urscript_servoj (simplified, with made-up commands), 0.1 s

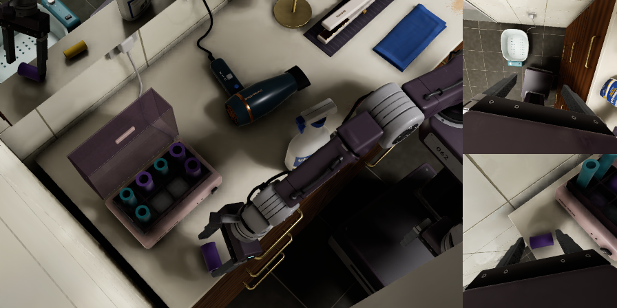R joints 2 62 59 -13 30 23, 688 -240 59, 48 -13 -87, -26 -96 0, 77. L joints -24 15 99 0 65 24, 383 46 214, 0 0 -100, 0 -100 0, 110. Torso joints 666. Camera 803 -13 1232, -22 -31 -92, -82 58 0
right: servoj([0.0359, 1.0852, 1.0265, -0.2306, 0.5269, 0.4008])
right: rq_move(77)
left: servoj([-0.4137, 0.2697, 1.7294, -0.0012, 1.1430, 0.4150])
left: rq_move(0)
set_torso([0.666])

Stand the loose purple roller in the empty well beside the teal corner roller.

right: servoj([0.0371, 1.1383, 1.0190, -0.2477, 0.4832, 0.4200])
right: rq_move(86)
